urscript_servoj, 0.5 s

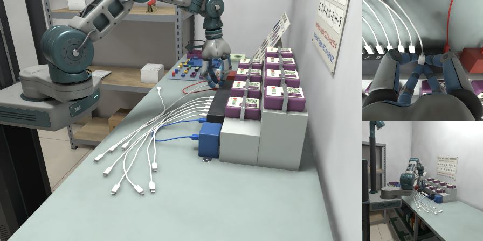R joints 24 -77 47 66 13 60 -6, 563 315 898, 15 1 -99, 67 73 11, 21, tips 0 -30 158, 22 0 157, 0 10 157, -9 0 157. Torso joints 573. Base. Camera 743 -795 1276, -26 86 -44, 96 28 -1
servoj([0.4213, -1.3407, 0.8215, 1.1606, 0.2323, 1.0500, -0.1096])
rq_move(221)
set_thumb([0.000, -0.030, 0.158])
set_index([0.022, 0.000, 0.157])
set_middle([0.000, 0.010, 0.157])
set_ring([-0.009, 0.000, 0.157])
set_torso([0.573])
set_base([0.000, 0.000, 0.0000])

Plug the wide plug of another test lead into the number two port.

servoj([0.5188, -1.6151, 0.7648, 1.3733, 0.5106, 0.7065, -0.1173])
rq_move(245)
set_thumb([0.000, -0.030, 0.157])
set_index([0.026, 0.000, 0.157])
set_middle([0.000, 0.001, 0.152])
set_ring([0.001, 0.000, 0.152])
set_base([0.000, 0.000, -0.0004])
